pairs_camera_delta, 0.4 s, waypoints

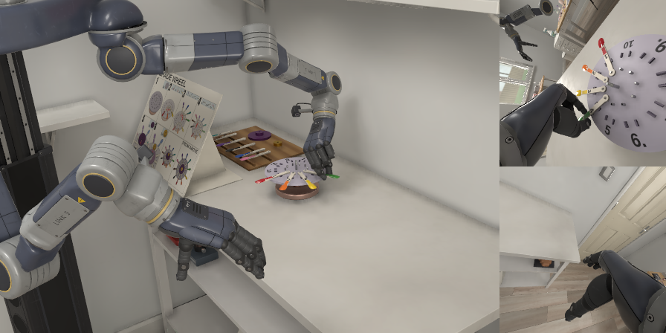R -47 155 862, 15 86 49, 99 -16 -2, 96, tips 15 -12 123, 21 106 124, 4 106 125, -13 107 122, -28 104 102. L 197 17 1462, 36 92 14, 61 -35 71, 3, tips 15 -33 124, 16 -58 126, 7 -44 67, -10 -40 60, -21 -39 55. Base. Camera 1496, -7 -91 -41

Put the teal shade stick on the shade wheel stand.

R: position x=+0 y=+0 z=+0 rotation rx=+0.0 ry=+0.0 rz=-0.1 | L: position x=-4 y=-12 z=-7 rotation rx=+0.4 ry=+0.2 rz=+0.1 grip=+3 thumb thumb_x=+0 thumb_y=+1 thumb_z=+0 index index_x=-1 index_y=-3 index_z=+0 middle middle_x=+0 middle_y=+1 middle_z=+4 ring ring_x=+0 ring_y=+1 ring_z=+3 little little_x=+0 little_y=+0 little_z=+3 | base forward=+0 left=+0 turn_left=+0.0
